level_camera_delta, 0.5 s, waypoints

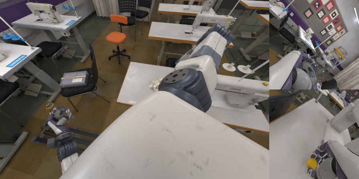R 473 669 553, 0 100 -1, 97 0 -24, 23, tips 15 30 123, 21 69 126, 3 66 125, -12 62 122, -27 64 109. L -413 498 188, 5 0 100, 100 3 -5, 35, tips 14 -23 123, 22 -75 125, 4 -71 122, -12 -73 120, -28 -98 106. Base. Head -51 57. Camera 715, 0 84 54, 100 0 0

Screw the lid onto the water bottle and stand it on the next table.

R444448517500489500485t503523492i499482495m501493498r500500500l500500500 L500500500500500500485t503479495i499514498m500503499r500503499l500512504 B500500500
